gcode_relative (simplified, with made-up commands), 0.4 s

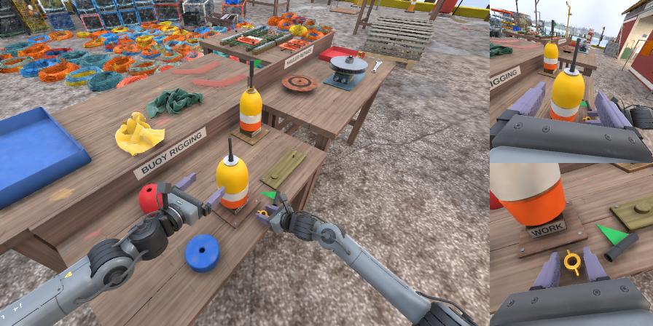R 644 -218 705, 73 37 -57, 45 -89 0, 45. L 638 -22 957, 69 -71 -17, -72 -70 0, 94. Base. Head -16 46. Camera 237 -22 1446, 67 -19 -72, -28 -96 0

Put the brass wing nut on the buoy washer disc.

T1 G91 G1 X0.5 Y0.4 Z-3.3 A0.0 B0.0 C0.0 S5.0
